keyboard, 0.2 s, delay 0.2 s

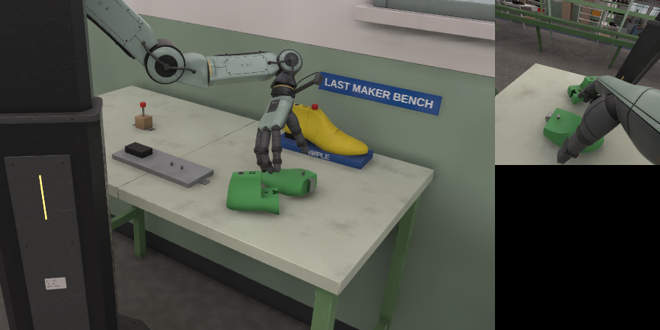R 139 556 1229, 34 91 -22, -65 6 -76, 115, tips 19 -13 148, 27 125 149, 5 126 150, -16 126 145. Base. Camera 650, 2 43 90, 100 -5 0

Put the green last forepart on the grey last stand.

> a1 f27 x8 thumb 0 2 1 index 0 -3 0 middle 0 -2 0 ring 0 -2 0
